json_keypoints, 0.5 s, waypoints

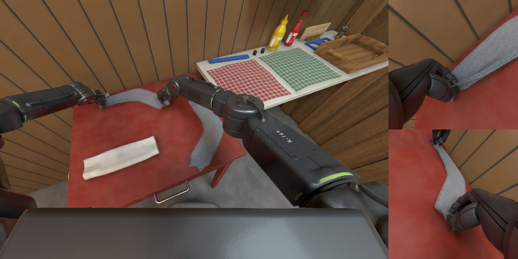R 625 154 811, 5 6 -100, 60 80 7, 1, tips 14 37 101, 17 49 104, 3 50 104, -10 48 102, -23 50 92. L 620 466 812, 7 3 -100, -91 -42 -8, 0, tips 14 -36 101, 17 -48 104, 3 -50 104, -10 -47 102, -23 -48 92. Base. Head 0 57. Camera 122 2 1348, 54 0 -84, 0 -100 0
{"right": {"points": [619.1, 146.9, 930.7, 618.4, 145.5, 810.3, 630.8, 161.9, 811.8], "thumb": [13.9, 36.6, 101.1], "index": [17.0, 49.4, 103.6], "middle": [3.3, 50.4, 103.6], "ring": [-10.3, 48.1, 102.3], "little": [-22.8, 49.6, 92.0]}, "left": {"points": [611.7, 462.1, 931.3, 610.9, 461.4, 810.9, 629.3, 469.9, 812.4], "thumb": [13.6, -36.3, 101.4], "index": [17.3, -48.4, 104.2], "middle": [3.2, -50.1, 104.3], "ring": [-10.4, -46.6, 102.2], "little": [-23.1, -48.4, 91.7]}, "base": [0.0, 0.0, 0.000], "head": [0.002, 0.999]}

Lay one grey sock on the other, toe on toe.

{"right": {"points": [608.0, 134.1, 979.4, 606.9, 132.4, 859.0, 620.0, 148.2, 860.4], "thumb": [13.7, 41.3, 99.7], "index": [17.0, 44.6, 102.7], "middle": [3.3, 48.3, 103.7], "ring": [-10.3, 47.9, 102.3], "little": [-22.8, 49.1, 92.0]}, "left": {"points": [615.3, 442.7, 980.3, 613.9, 442.0, 859.9, 632.4, 449.5, 861.3], "thumb": [13.8, -41.5, 99.3], "index": [17.1, -42.8, 102.3], "middle": [3.2, -47.1, 103.8], "ring": [-10.4, -46.1, 102.2], "little": [-23.1, -47.4, 91.7]}, "head": [0.003, 1.000]}
